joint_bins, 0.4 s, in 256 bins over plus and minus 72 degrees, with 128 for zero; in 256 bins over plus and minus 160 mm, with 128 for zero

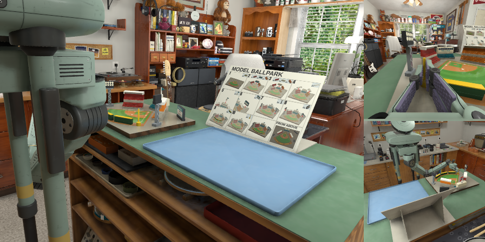R joints -110 41 38 93 72 75 55, 531 497 67, 99 -16 0, -16 -99 0, 4. Torso joints 608. Base. Camera -66 -699 349, 67 69 -27, 73 -68 5

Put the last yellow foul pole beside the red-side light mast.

128 128 128 128 128 128 128 34 128 128 128 128
